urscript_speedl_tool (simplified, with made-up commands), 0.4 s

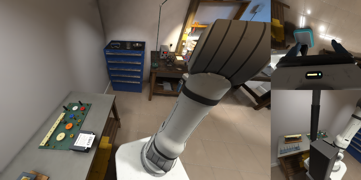R 351 442 450, 0 100 0, 97 0 25, 110. Base. Head -14 45. Camera 753, 0 71 70, 100 0 0

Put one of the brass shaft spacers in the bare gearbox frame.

speedl(in_tool([0.000, 0.000, 0.001, 0.00, 0.00, 0.00]), a=5)
rq_move(0)
set_base([0.187, 0.000, -0.001])
set_head([0.00, 0.00])
